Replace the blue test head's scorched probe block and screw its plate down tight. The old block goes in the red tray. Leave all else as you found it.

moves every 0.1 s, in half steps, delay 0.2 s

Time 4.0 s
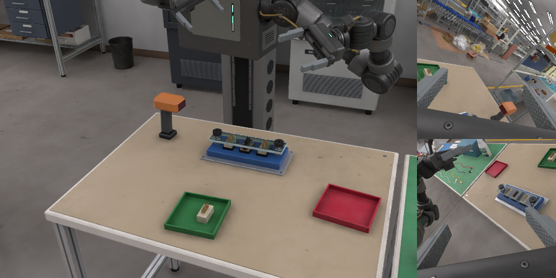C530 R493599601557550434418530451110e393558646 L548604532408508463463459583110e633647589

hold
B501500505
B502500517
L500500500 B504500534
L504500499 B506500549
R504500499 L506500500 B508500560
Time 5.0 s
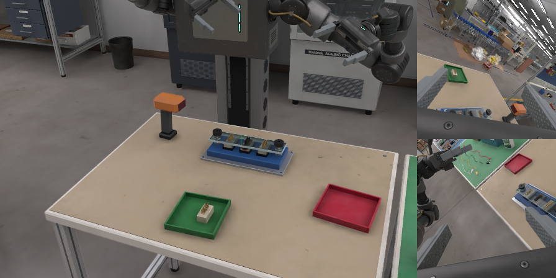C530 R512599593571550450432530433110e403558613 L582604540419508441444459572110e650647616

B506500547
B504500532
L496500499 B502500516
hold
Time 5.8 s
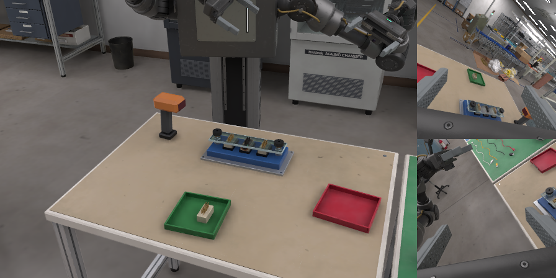C530 R525599591578550462443530423110e414558594 L601604549429508430433459562110e658647635

L500500500
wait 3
Le496506493
Le490512482
Le485516473
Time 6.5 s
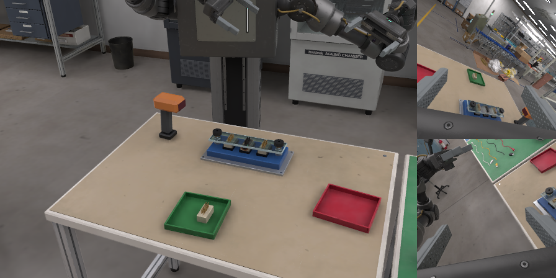C530 R525599591578550462443530423110e414558594 L601604549429508430433459562110e658647634

R499502498500500500460 L497502499502500499460e486514471
R496510493505504503460 L490510495505498496460e490504470
R491520484510510505460 L478518490512496492460e503486476
R484532471516516510460 L463530484520496485460
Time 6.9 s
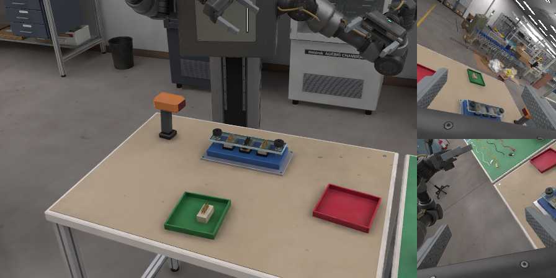C530 R525599591578550462443530424103e414559594 L601604549429509430433459562110e655650629

R479544462519522513460 L452540482525494481460
R476550457521526514500 L447548479529492480463
R476550459521526514500 L447548479531492479500
R481538468518520511500 L459538484524494484500
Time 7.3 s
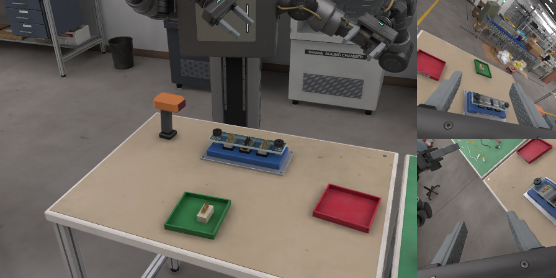C530 R521607584569560459431534436046e417558593 L593611545434527430426458553057e660638624

R484526478513514508500 L472524490517496488500
R488522483511510507500 L479518492512498492500
R491520484509510508500 L474518492512498492500e515412493
R491520484508510506500 L477520493512498492500e511406494
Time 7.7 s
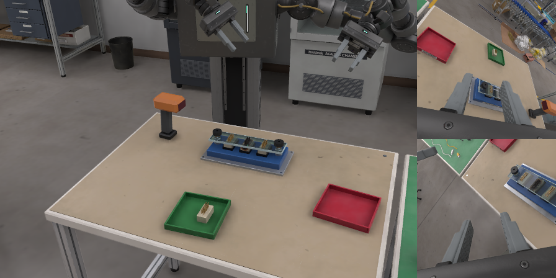C530 R518614578558570458421536450042e419559592 L585618542441545433420459543042e665619621

R492516488508508504500 L486516494510496493500e505432490
R493512492506506504500e501502496 L490510495507496496500e497468484
R496510493505506503500e506498500 L491508497506498498500e494484481
R498510492505506503500e502498499 L493510498507500496500e493490479
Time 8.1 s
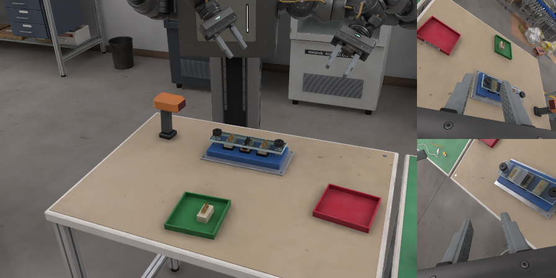C530 R516618575553574459417535457042e420559591 L581622540445553436417460538042e666605618

R496510493505504503500 L492510496507500496500e488504468
R493508492503504503500 L490508495507498496500e486514463
R493510492503506503500 L488510495507498496500
R495510491505506503500 L489508497505498496500
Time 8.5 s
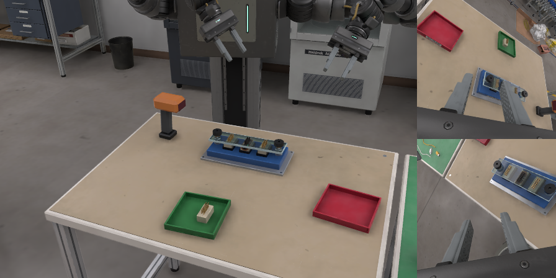C530 R515620574550577460415535461042e421559591 L579624540447558438415460535042e664605613

R496508493505504503500 L491508497505498496500
R496508493505504503500 L491510497505498496500
R493512492506506504500 L486512496508498493500
R488524481511512507500 L474522492515496489500e456508424
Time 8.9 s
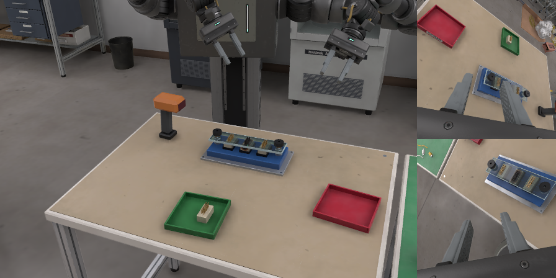C530 R514622572547579461413534465042e422560590 L577626539449562440414461533042e661608606

R483536472516518510500 L462532485522496484500e443484407
R480544464521522512500 L452540482526494483500e443452413
R478546463521522514500e516504491 L452540482527492481500e441430422
R476546464521524514500e527516487 L451542484529492480500e432424425
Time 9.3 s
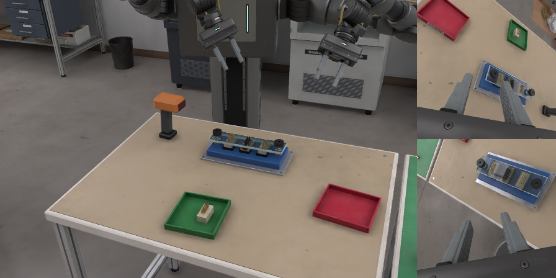C530 R511628567538585464408532477042e425562588 L571631536456572447410465526042e650605589

R476548464521526514500e531520486 L451544484531492478500e420426423
R476550464524526515500e537506490 L448546483532492477500e411434426
R474550460524526515500e542500493 L448546483532492477500e400442431
R474548460524526515500e542510488 L449544485532492477500e394452438
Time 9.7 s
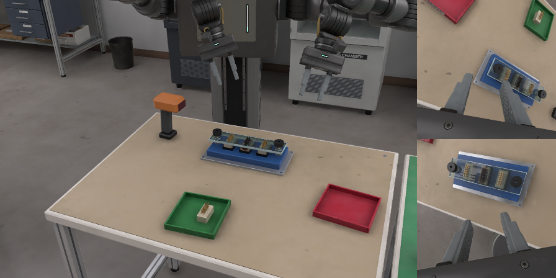C530 R507638560524593473403524498042e431564586 L560640533471588462404474514042e634590574

R476550464524526515500e549512488 L449542485531492478500e387462444
R476548464522526516500e554508491 L447542486531492479500e386466453
R478544465521524514500e554514491 L450540487529494480500e385466462
R482536470518522511500e548520491 L458532488524494484500e395470473
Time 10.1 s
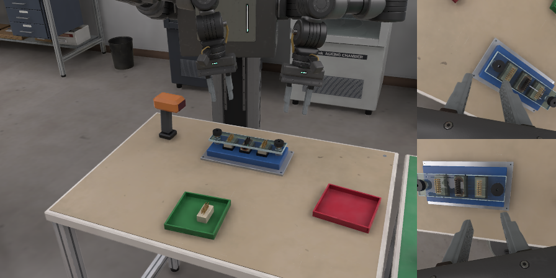C530 R501649552509599488403512520042e442566584 L550650529488598482401488504042e611581562

R486528477513516508500e540516493 L467524490519496488500e413476484
R491518486508510506500e528508497 L479514494512496492500e441482492
R496508495503504503500 L491506499
hold
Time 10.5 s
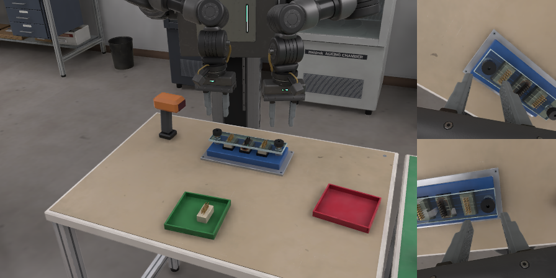C530 R498656546501600499406501534042e450569582 L541656527499600499400499499042e593576558

L501500502
hold
R500502500500502500500 L500502500500502500500
R500516500500514500500 L501516497500516500500e496494501
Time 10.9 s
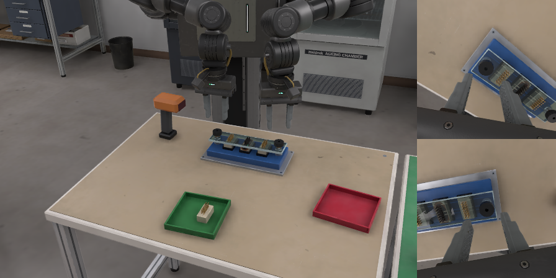C530 R497656545500600500406500535042e451569582 L541656527500600500400500498042e592575558

R501534502500530500500 L503534497500530500500e492488502
R501548502500540500500 L503548497500538500500e487492500
R500554500500540500500 L501554497500540500500e491508497
R500548500500540500500 L501548497500542500500
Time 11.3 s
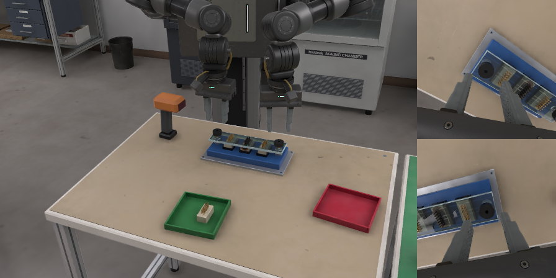C530 R497661545500600500412500548042e450574580 L541661526500600500401500512042e590574558

R501538502500542500500 L502536499500544500500
R501520502500562500500e499512496 L500520500500566500500e497510497
R499508503500584500500e502500499 L499508503500592500500
R500498500498596501500e500498500 L498500501499608503500
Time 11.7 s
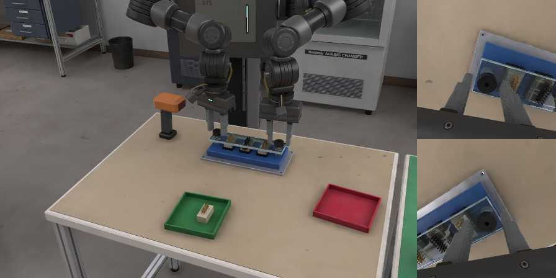C530 R498670546500600501432500573042e450581579 L542670526500600500410500543042e589577557

R500500500500600500500e497506499 L500498500499610503500
R500500500500600500500e500500500 L500498500500612500500
R500500500500600500500e500500500 L500498500500612500500e494494502
R500498500500598500500e501494502 L500500500500612500500
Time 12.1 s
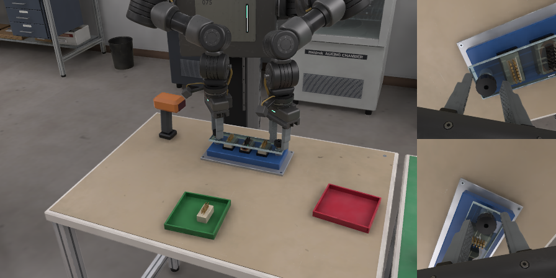C530 R498671546500600500494500600042e450581579 L542671526500600500465500594042e587573558

R501498502500600500500e500496500 L501500502500612500500e501498502
R501498502500600500500e500498500 L500498500500612500500e500498500
R500500500500600500500e500502500 L500498500500604500500e502502499
R499500498500598500500e500502500 L500500500500570500500
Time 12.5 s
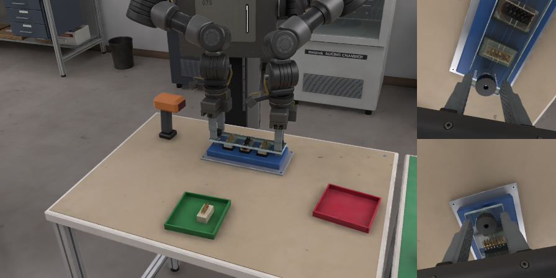C530 R498670546500600500561500579042e450581579 L541671526500600500544500590042e587573558

R500500500500594500500
R501500502500564500500 L500500500500506500500
R498500501500526500500
hold
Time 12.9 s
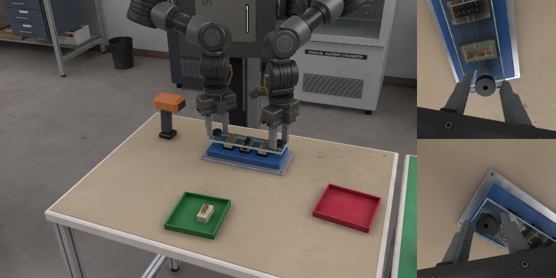C530 R498671546500600500597500524042e450583578 L542671526500600500576500565042e587573558

R500500500
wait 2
R498502501 L499502498
R498502501500500500460 L497502499500500500460
R498502501 L498502501500500500460
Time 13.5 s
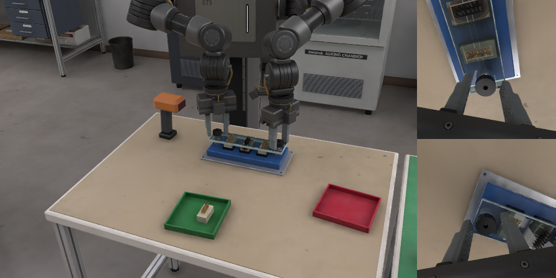C530 R498671545500600500598500519042e449583578 L542671526500600500576500565042e587573558

L500500500500500500460
L500500500500500500473
hold
hold
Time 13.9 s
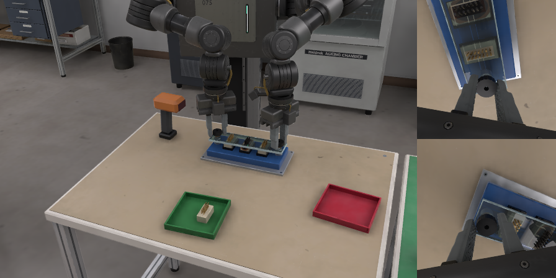C530 R497671546500600500598500519027e449583578 L541671526500600500576500565025e587573558

R500500500500480500500 L500498500500480500500
R500500500500436500500e506480504 L500498500500436500500
R500500500500400500500 L500498500500400500500
R500500500500386500500 L500498500500386500500
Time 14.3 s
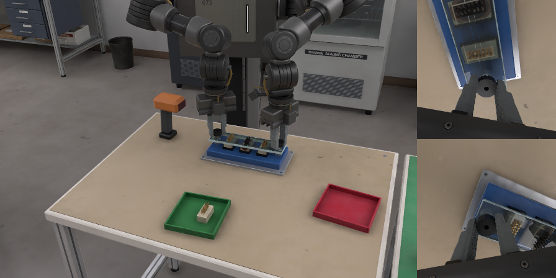C530 R497671546500600500596500529026e450582579 L541671526500600500568500573025e587574557

R500500500500384500500e515468508 L500498500500384500500
R500500500500384500500 L500498500500384500500
R500500500500384500500 L500498500500384500500
R500500500500384500500 L500498500500384500500e506512498
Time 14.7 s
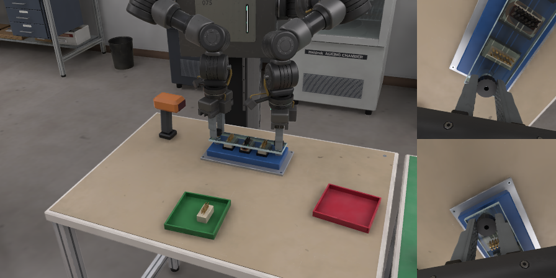C530 R497671545500600500545500589026e452575580 L541671526500600500495500600025e590579556

R501500502500384500500 L500498500500384500500e500500500
R501500502500384500500e508490504 L500498500500384500500
R501500502500384500500e500500500 L500498500500384500500e498498501
R501500502500384500500e497504499 L500498500500384500500
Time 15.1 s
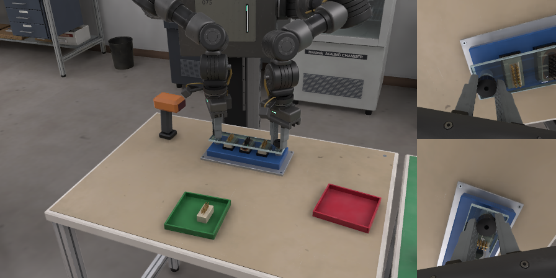C530 R497671545500600500464500593026e455571582 L541671526500600500422500563025e591581556

R501500502500384500500e497506499 L500498500500384500500e496492499
R501500502500384500500 L500498500500384500500
R501500502500386500500e500498500 L500498500500386500500e498496501
R501500502500384500500e496504499 L500498500500384500500e498496501
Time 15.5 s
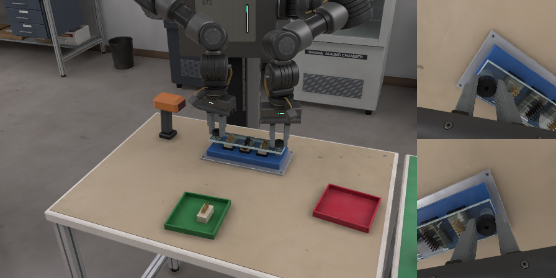C530 R497671545500600500407500536026e455571582 L541671526500600500401500485025e591581556

R501500502500384500500e496504499 L500498500500384500500e500498500
R499500503500384500500e498500501 L500498500500384500500e500498500
R499500503500384500500e498498501 L500498500500384500500
R499500503500384500500e498498501 L500498500500384500500e498498501
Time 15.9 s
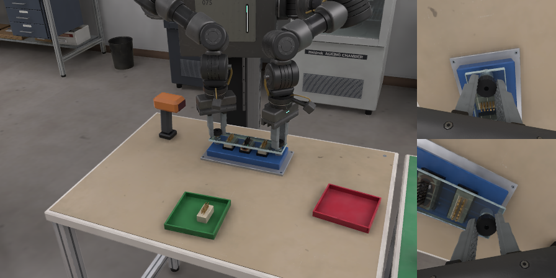C530 R497671545500600500410500456026e455571582 L541671526500600500444500417025e590581556

R499500503500384500500e498498501 L500498500500384500500
R499500503500384500500e496502499 L500498500500384500500e498496501
R499500503500384500500e497500499 L500498500500384500500e499496503
R498500501500384500500e498498501 L500498500500384500500e500498500
